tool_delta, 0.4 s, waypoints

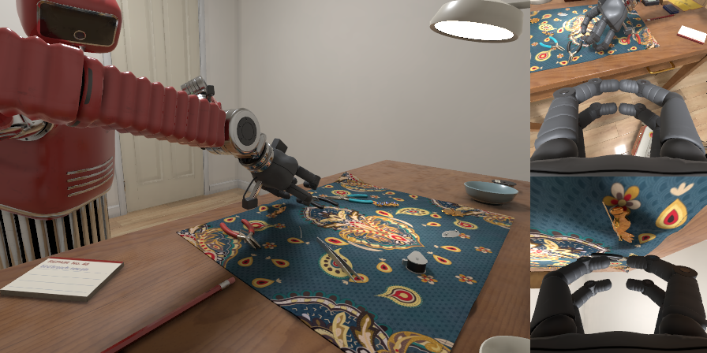R 77 188 598, 56 59 58, -72 0 69, 20, tips 18 -18 130, 18 18 131, -18 18 130, -18 -18 130. L -121 109 747, 38 57 -73, -89 0 -46, 0, tips 19 7 130, 18 -6 130, -18 -9 129, -18 8 129. Camera 222, 1 25 97, 100 -2 0

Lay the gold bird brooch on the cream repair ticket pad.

R518505485491550488505t500498500i500502500m500503500r500498500 L500500500500500500501t500498499i500503499m500500500r500499500
